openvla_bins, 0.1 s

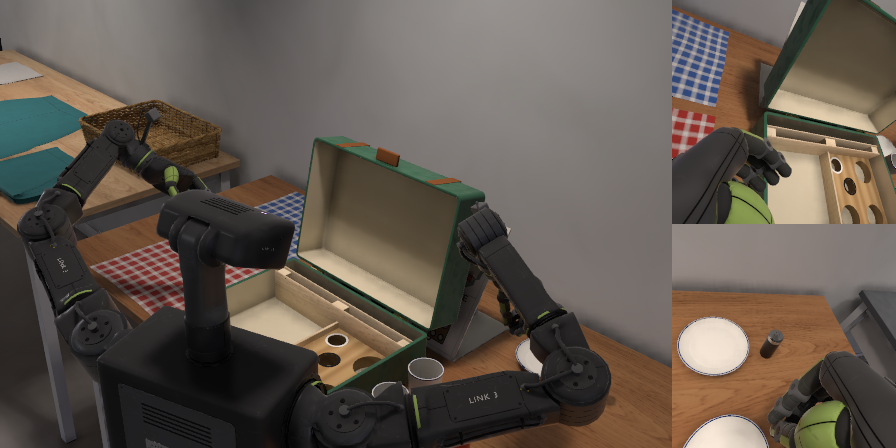R 311 170 1435, -15 78 60, 99 12 9, 0, tips 14 45 124, 21 53 126, 4 53 125, -12 50 121, -28 53 109. L -297 -38 1692, 49 76 -44, -62 -5 -78, 50, tips 15 -14 124, 21 -79 126, 4 -80 125, -12 -80 122, -27 -82 109. Base. Camera 1021, 1 -89 -46

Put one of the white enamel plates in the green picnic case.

129 131 129 127 128 130 1 128 127 128 128 129 128 128 129 128 128 129 128 128 128 128 128 128 128 128 128 128 134 128 128 128 128 128 128 128 128 128 128 128 128 128 128 128 128 128 128
